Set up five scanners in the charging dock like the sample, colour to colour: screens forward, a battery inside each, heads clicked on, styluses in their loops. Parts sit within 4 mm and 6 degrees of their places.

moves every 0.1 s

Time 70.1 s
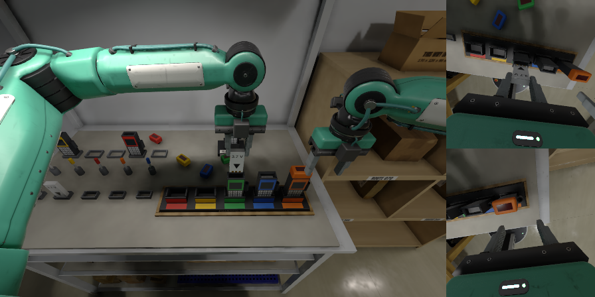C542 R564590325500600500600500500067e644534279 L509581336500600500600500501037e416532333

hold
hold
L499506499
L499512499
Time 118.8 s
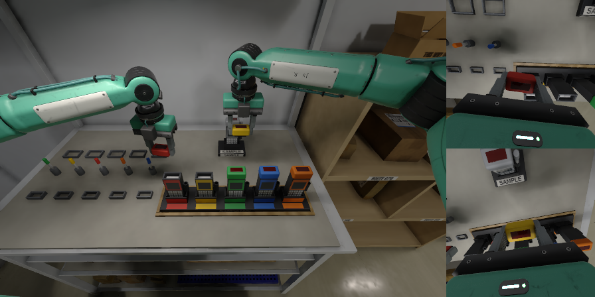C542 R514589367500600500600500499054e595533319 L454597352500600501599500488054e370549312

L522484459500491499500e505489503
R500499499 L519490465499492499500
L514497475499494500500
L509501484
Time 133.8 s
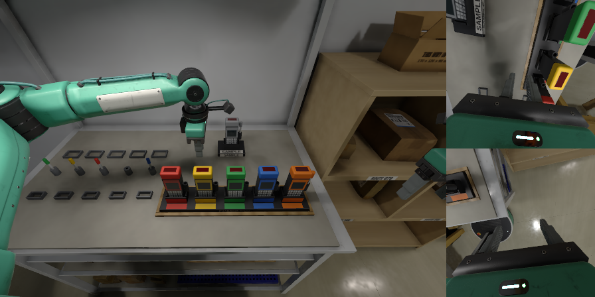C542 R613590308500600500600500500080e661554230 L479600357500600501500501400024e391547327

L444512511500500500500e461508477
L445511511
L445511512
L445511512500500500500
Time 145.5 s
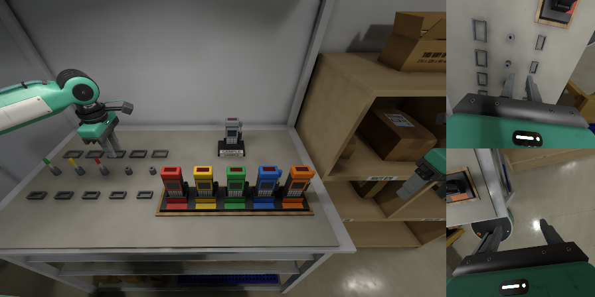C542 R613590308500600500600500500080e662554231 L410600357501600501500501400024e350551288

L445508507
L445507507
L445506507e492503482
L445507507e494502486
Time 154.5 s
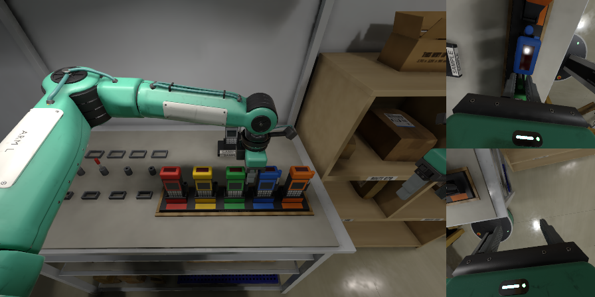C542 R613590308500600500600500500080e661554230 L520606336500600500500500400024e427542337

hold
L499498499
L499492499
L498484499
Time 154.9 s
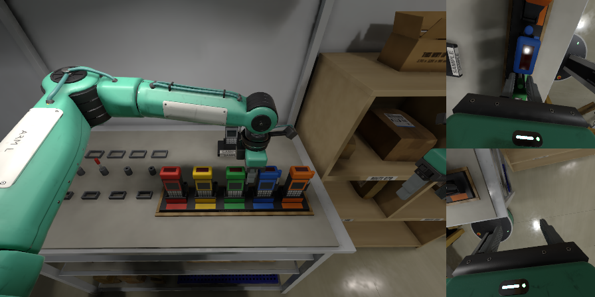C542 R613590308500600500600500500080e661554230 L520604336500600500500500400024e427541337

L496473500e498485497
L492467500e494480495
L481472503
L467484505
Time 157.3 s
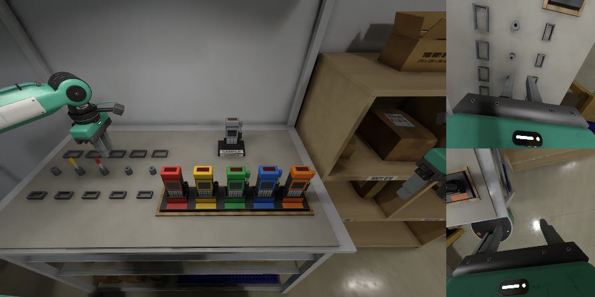C542 R613590308500600500600500500080e662554231 L402602361501600500500500400024e348551284

L445509510
L446509510
L447509510
L446509509e497502493
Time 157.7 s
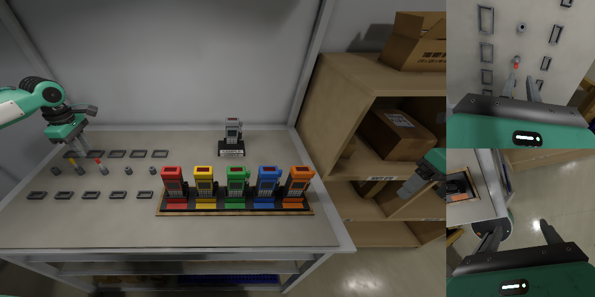C542 R614590308500600500600500500080e662554231 L378607366501600500500500400024e345554278

L453511508e499500498
L461511507
L475511504
L485509502
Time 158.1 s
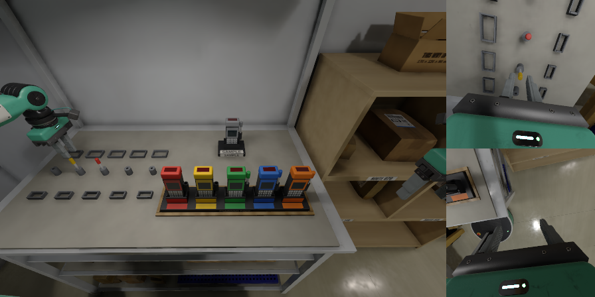C542 R614590308500600500600500500080e662554231 L362612369501600500500500400024e345555277

L494504500
hold
hold
hold
hold
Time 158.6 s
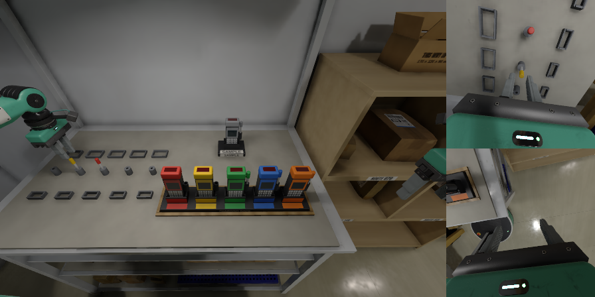C542 R614590308500600500600500500080e662554231 L360613369500600501500501400024e344555277

hold
L502499500
hold
L502499499
hold
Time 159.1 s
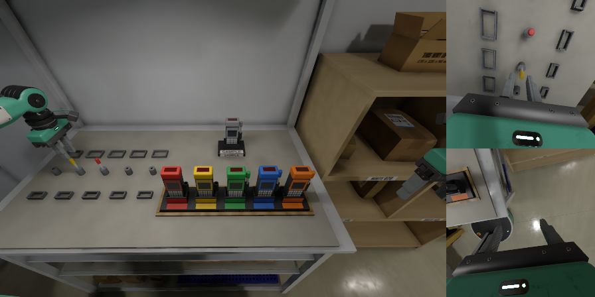C542 R614590308500600500600500500080e662554231 L361613369500600501500501400024e345555277

hold
L499505497
L499512496
L499518496499500500500
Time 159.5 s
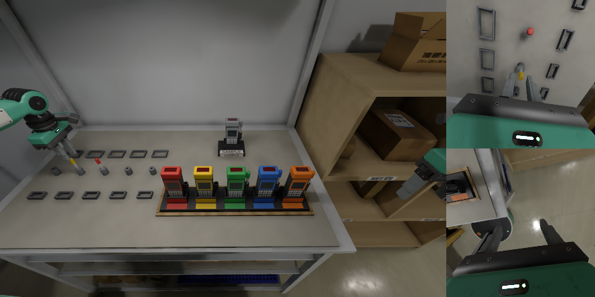C542 R614590308500600500600500500080e662554231 L361616368500600500500500400024e344556277

L500519498
L500516499
L500509499
L500504499
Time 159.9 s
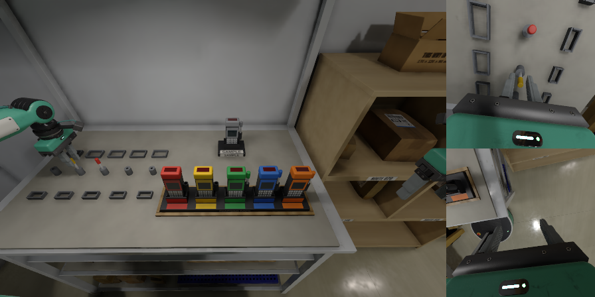C542 R614590308500600500600500500080e662554231 L360623368500600500500500400024e345557277

hold
hold
L501498499500500500476
hold
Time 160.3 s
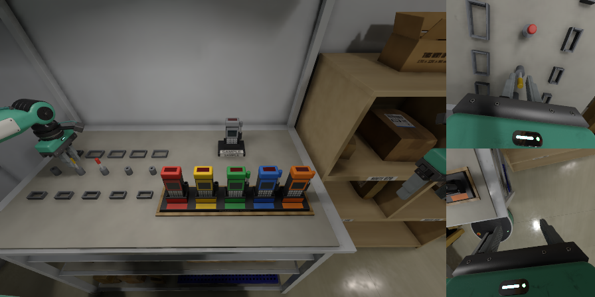C542 R614590308500600500600500500080e662554231 L360623368500600500500500400013e345557277

hold
L500499499
L500497499
L500488499
L500477499
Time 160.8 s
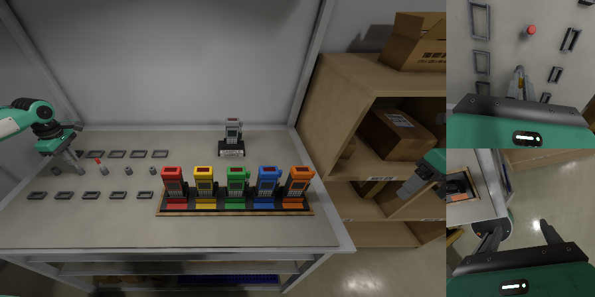C542 R614590308500600500600500500080e662554231 L361621368500600500500500400010e345557277

L502465499
L507457497e501489501
L521456495
L535461492
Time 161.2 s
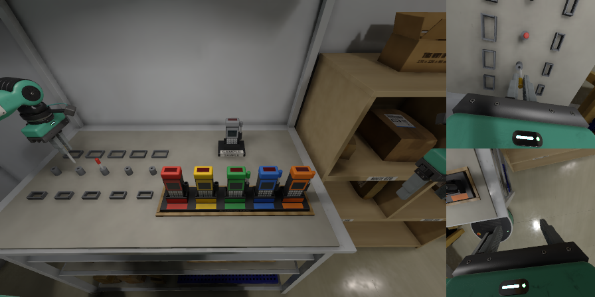C542 R614590308500600500600500500080e662554231 L364605367500600500500500400010e344553276

L544468490
L548473488
L552478487
L554482487e507491514
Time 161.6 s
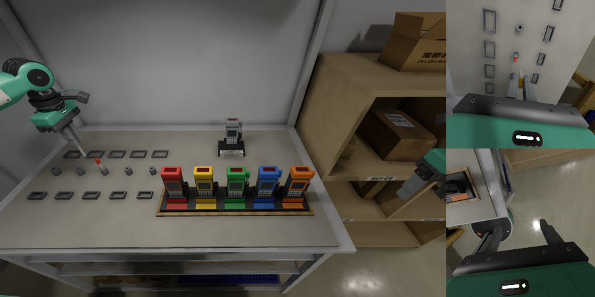C542 R614590308500600500600500500080e662554231 L384593363500600500501500400010e345551279

L555485487e509489517
L555485487
L555485486
L555485487500501499500
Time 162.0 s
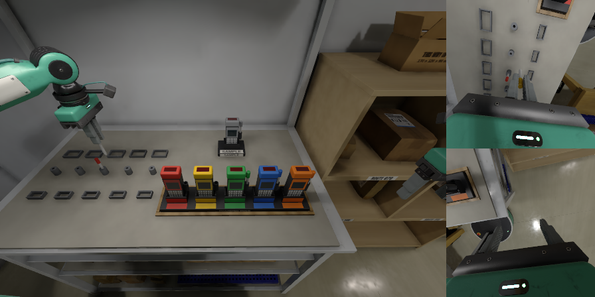C542 R613590308500600500600500500080e662554231 L408587357500600500500500400010e349546286

L554486487e516488525
L554485487e518486526
L554485487500500500500e521486528
L555485487e525485530
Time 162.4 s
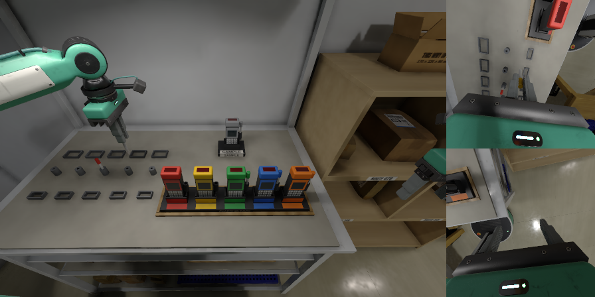C542 R613590308500600500600500500080e662554231 L431581352500600500500500400010e357541297

L554485487e527483529
L554485486e530483529
L555487486e533485530
L555491486e535486529
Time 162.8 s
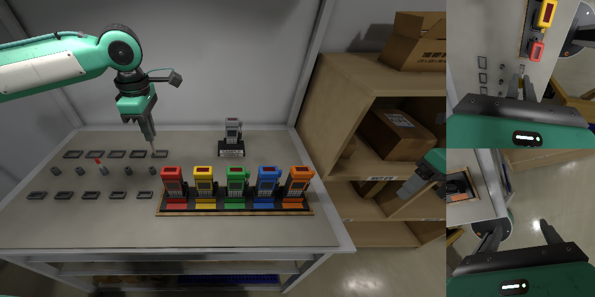C542 R613590308500600500600500500080e661554231 L454575346500600500500500400010e370534310

L555495486e538486528
L555497487e542486527
L555497487
L555498486
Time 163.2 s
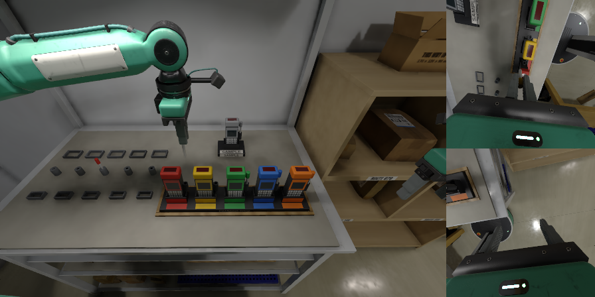C542 R613590308500600500600500500080e661554231 L478574341500600500500500400010e387528321

L549502487
L540507490
L525511493e523500510
L512512496
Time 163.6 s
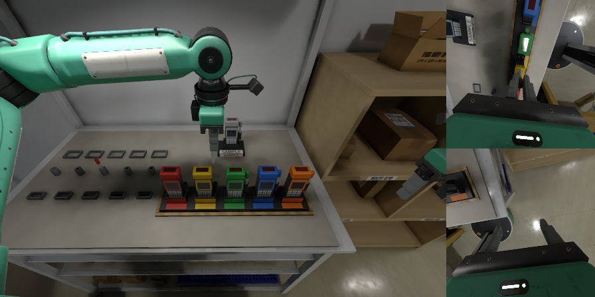C542 R613590308500600500600500500080e661554231 L495576337500600500500500400010e402526328

L503508498
hold
hold
hold
hold
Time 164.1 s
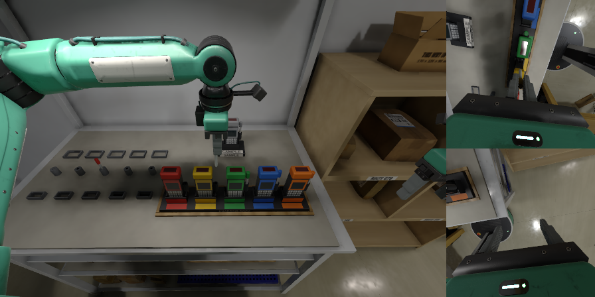C542 R613590308500600500600500500080e661554231 L496579337500600500500500400010e404527328

hold
L497499499
L496499498
hold
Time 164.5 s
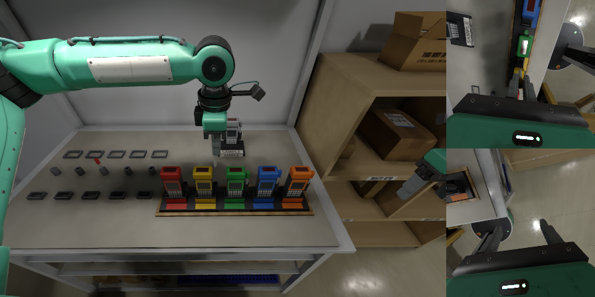C542 R613590308500600500600500500080e661554231 L496579336500600500500500400010e403527328

hold
hold
L499506499
L499514500
L499525500501500500500
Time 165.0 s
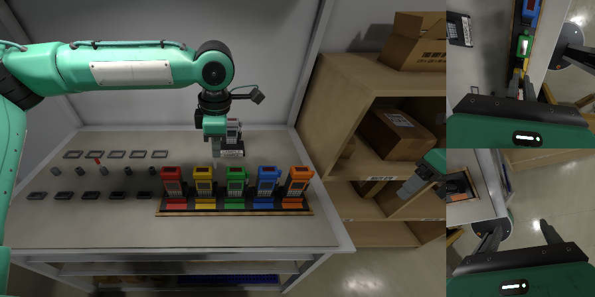C542 R613590308500600500600500500080e661554231 L496582337500600500500500400010e403529329

L499532500501499499500
L499533499
L499528499e501511503
L499522499e503509503
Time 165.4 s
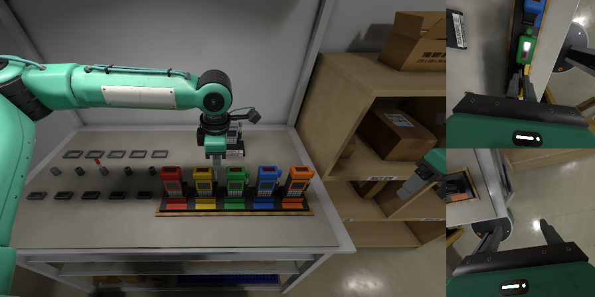C542 R613590308500600500600500500080e661554230 L496595337501600500501500400010e403535330

L499517498e503510503
L499518498e501511503
L499519499
L499516499
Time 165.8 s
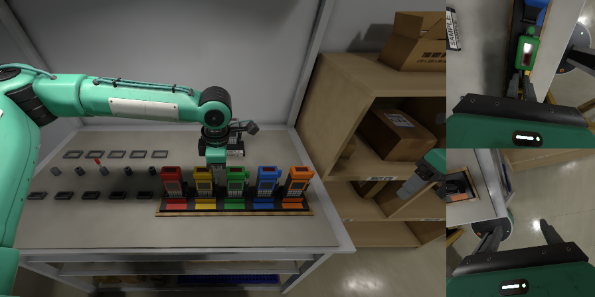C542 R613590308500600500600500500080e661554231 L496603337501600500501500400010e403539331

L499510499500500500514
L499504499
hold
hold
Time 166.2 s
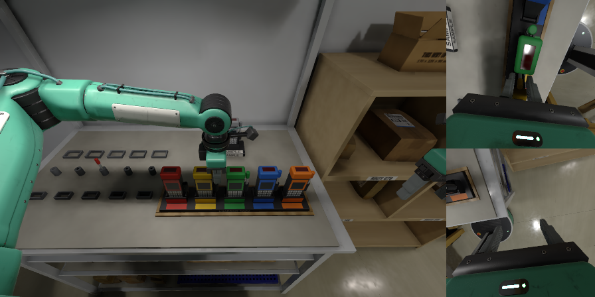C542 R613590308500600500600500500080e661554230 L496606337500600500501500400024e403541332

L499498499
L499492499
L499483500
L497472500
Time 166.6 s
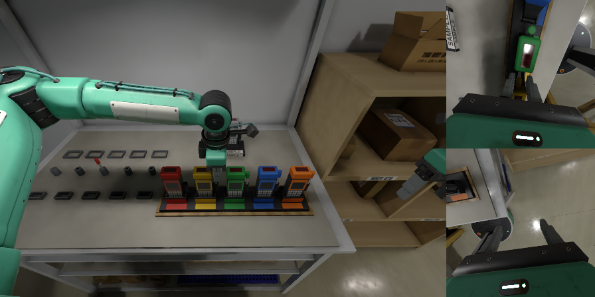C542 R613590308500600500600500500080e661554230 L496603337501600500501500400024e403539331

L492466501
L480472504e483488490
L467484508e472494486
L454495511e461502481
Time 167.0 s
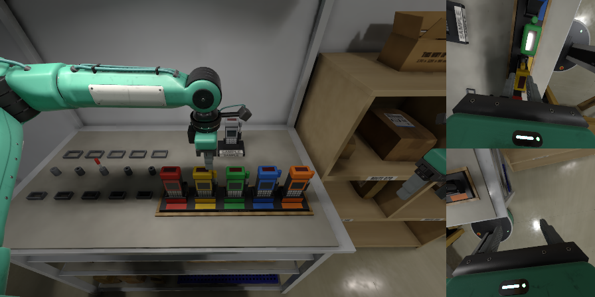C542 R613590308500600500600500500080e661554231 L488592339501600500501500400024e395534327

L446500514e457509478
L443503515e455511475
L444503514e458510473
L444503514e462510472
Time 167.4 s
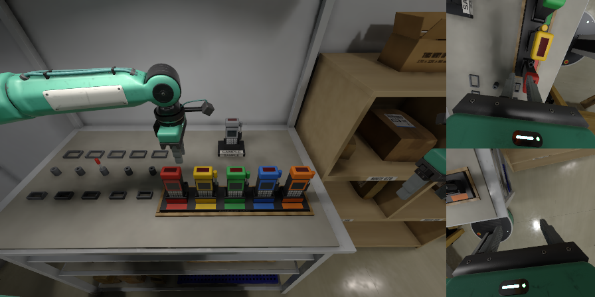C542 R613590308500600500600500500080e661554230 L466593345501600500501500400024e377538317

L444504515e466511472
L444506515e469511472
L445510514e471513472
L445512514e475512473
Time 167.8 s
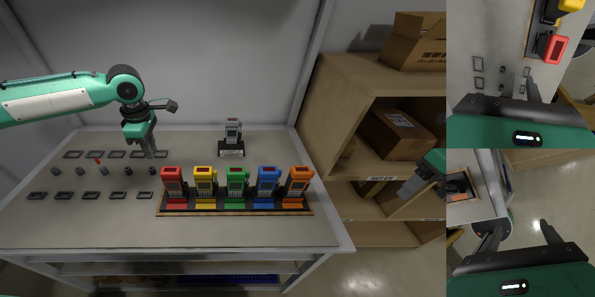C542 R613590308500600500600500500080e661554231 L442596352501600500501500400024e362543304

L446513514
L446513514
L446514514
L446513514
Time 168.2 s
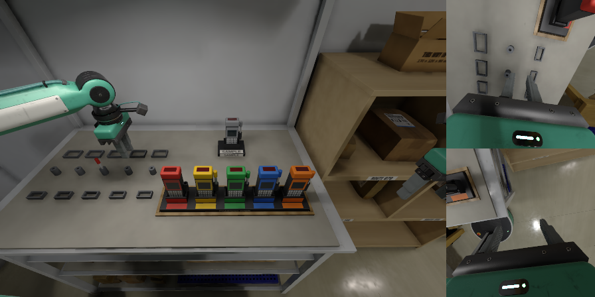C542 R613590308500600500600500500080e661554231 L419602359501600500501500400024e353548293

L446513514e488506481
L446513514e490504483
L448513514
L454513512
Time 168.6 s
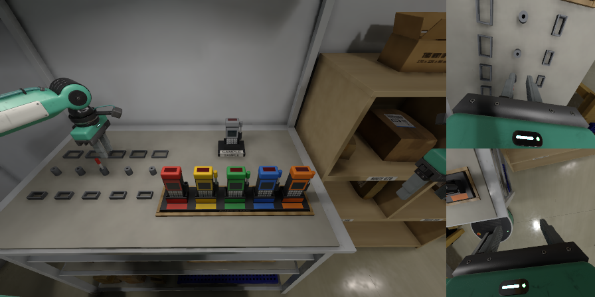C542 R614590308500600500600500500080e662554231 L397608365501600500500500400024e348551285

L461514510
L474512507
L485510503
L494505501
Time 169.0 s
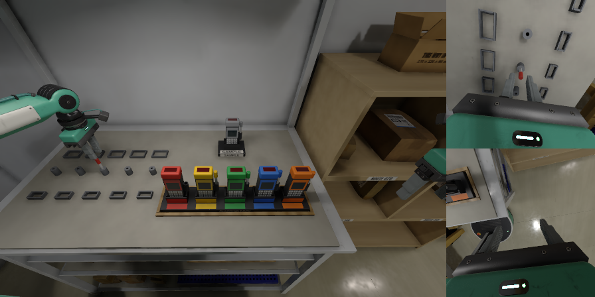C542 R614590308500600500600500500080e662554231 L385613369501600500501500400024e347554283

hold
hold
hold
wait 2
L502499499
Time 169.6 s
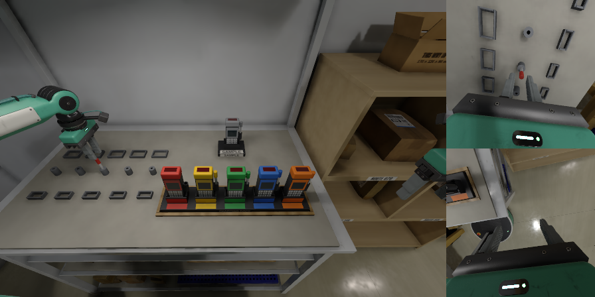C542 R614590308500600500600500500080e662554231 L384614369500600501501501400024e347554283

hold
hold
hold
L500504498499501500500
L499511497
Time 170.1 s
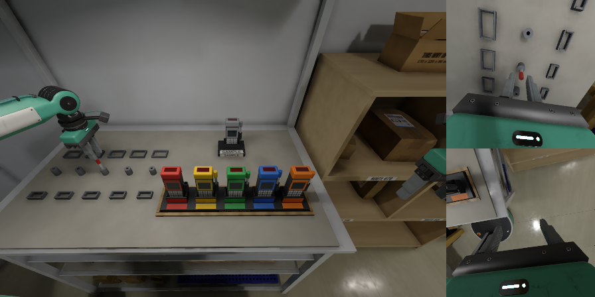C542 R614590308500600500600500500080e662554231 L385615369500600500500500400024e347554284

L499516497
L499518498
L500515499
L500509499
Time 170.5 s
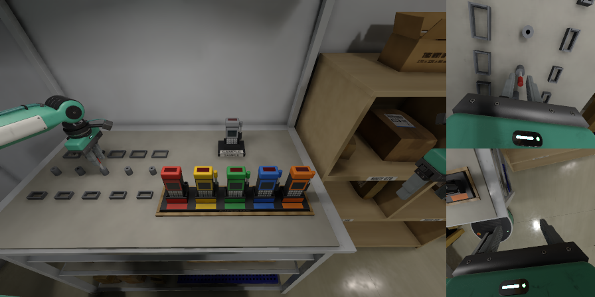C542 R614590308500600500600500500080e662554231 L385622368500600500500500400024e347556284

L500503499
hold
hold
L500499499500500500476
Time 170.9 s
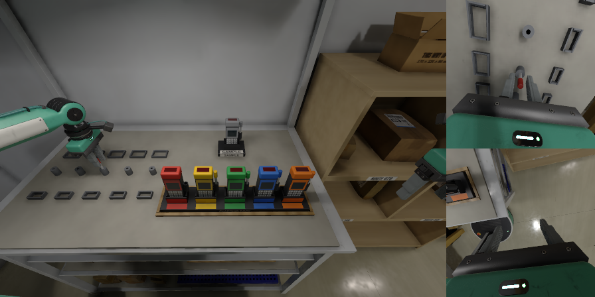C542 R614590308500600500600500500080e662554231 L384623368500600500500500400024e347556284

hold
hold
hold
L500498499
L500492499e501495501
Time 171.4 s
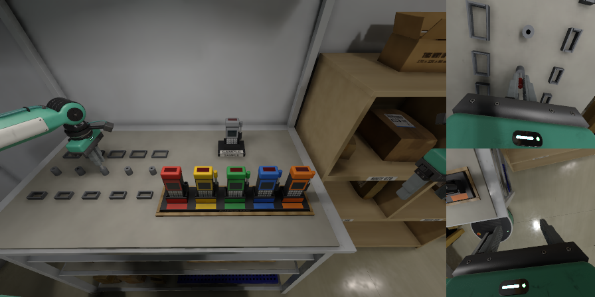C542 R614590308500600500600500500080e662554231 L384623368500600500500500400010e347556284

L500483499
L501470499
L504461498
L514460494
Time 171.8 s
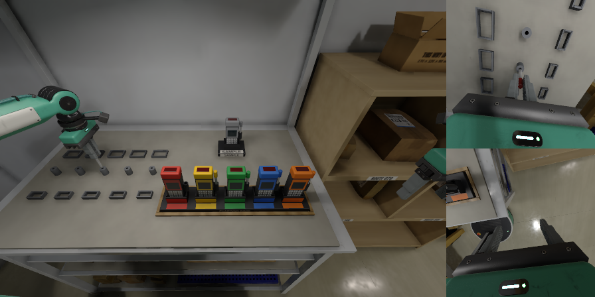C542 R614590308500600500600500500080e662554231 L385612368500600500500500400010e347553283

L526464490
L537471486e505489508
L546475483
L549477482
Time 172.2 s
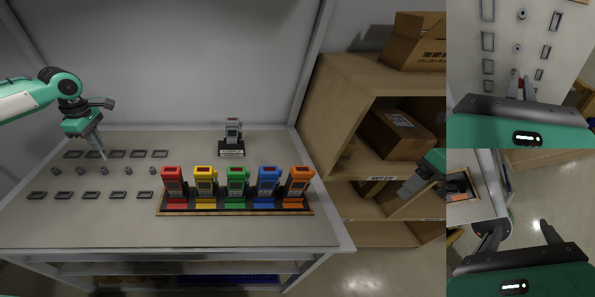C542 R614590308500600500600500500080e662554231 L399599363500600500500500400010e349549285

L549477482
L549477482
L549477482e514485520
L548477482
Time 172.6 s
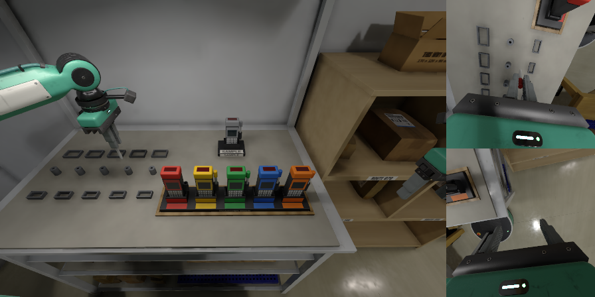C542 R614590308500600500600500500080e662554231 L420589356500600500500500400010e353544292

L549476482
L549477482500500500500
L549477482e524481525
L549478482e526479524
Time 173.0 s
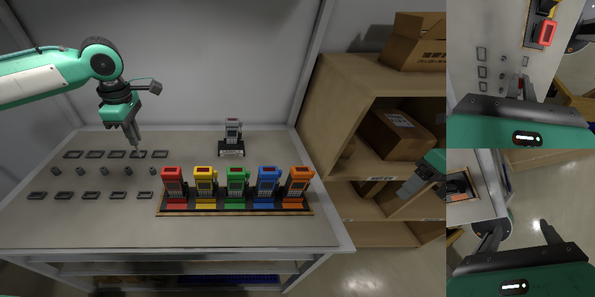C542 R613590308500600500600500500080e661554231 L441580348500600500500500400010e362537302

L550480481e527480524
L551486481e531483526
L550492481e533486526
L543501484e529491522
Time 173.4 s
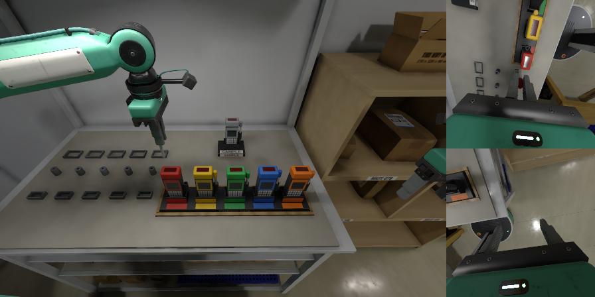C542 R613590308500600500600500500080e661554231 L462574341500600500500500400010e375530312

L533507487e524495517
L519511491
L508510495
L501506498
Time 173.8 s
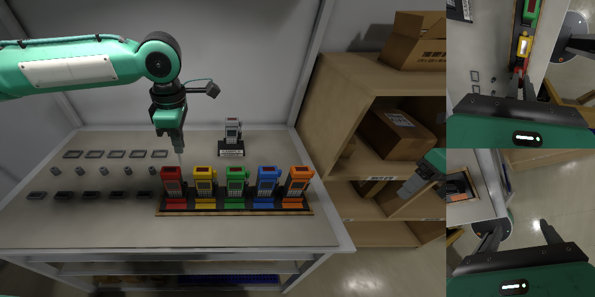C542 R613590308500600500600500500080e661554231 L472578337500600500500500400010e382528317

L499502499
hold
hold
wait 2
L498500499
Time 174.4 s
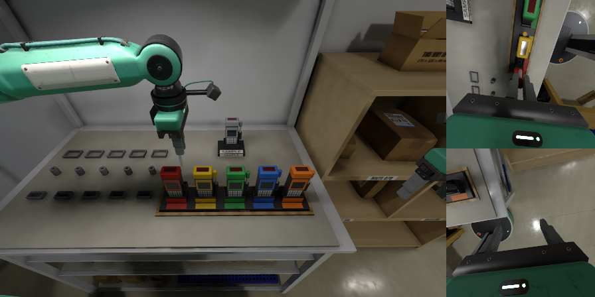C542 R613590308500600500600500500080e661554231 L473578337500600500500500400010e382529317

L497500499
hold
hold
hold
L499505499
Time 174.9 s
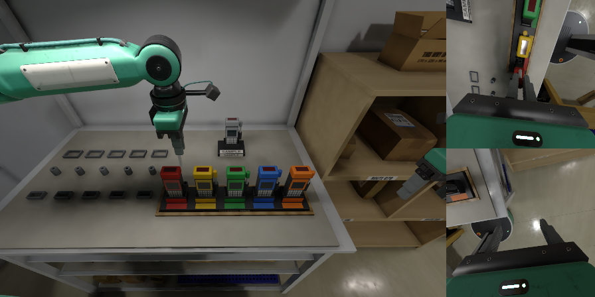C542 R613590308500600500600500500080e661554231 L472578337500600500500500400010e381529317

L499513499
L499524499
L499532499501499499500
L499532499
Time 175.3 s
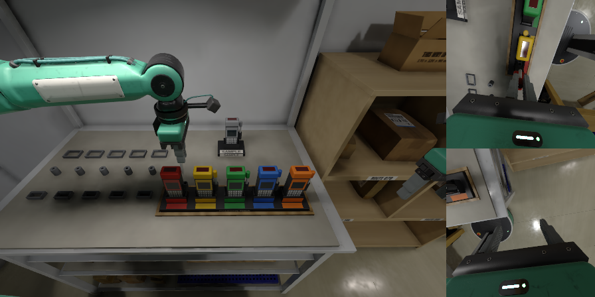C542 R613590308500600500600500500080e661554231 L472588337500600500500500400010e381534318

L500527498e501512504
L500520499e502506503
L499517499
L499518499
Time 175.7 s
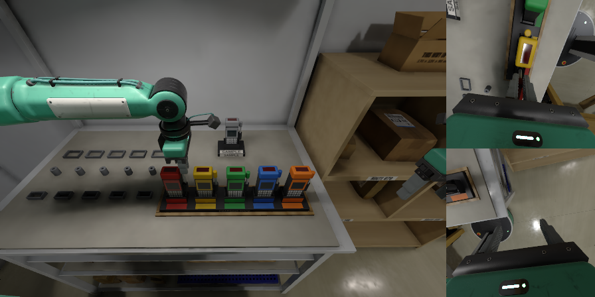C542 R613590308500600500600500500080e661554231 L472598337501600500501500400010e381538320

L499519499
L499516499
L499509499500500500514
L499504499
